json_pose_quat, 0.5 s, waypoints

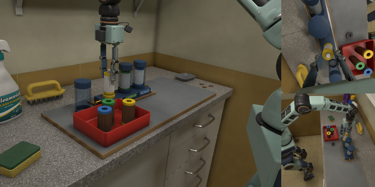R 590 -226 1013, -1 -1 -100, -91 41 1, 40. Base. Camera 244 553 1268, 25 -90 -36, -95 -29 7
{"arm": {"position": [0.590, -0.226, 1.013], "rotation": [0.006, 0.544, -0.839, -0.001], "gripper": 0.040}, "base": [0.000, 0.000, 0.000]}

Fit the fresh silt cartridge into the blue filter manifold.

{"arm": {"position": [0.590, -0.226, 1.007], "rotation": [0.006, 0.544, -0.839, 0.000], "gripper": 0.058}}
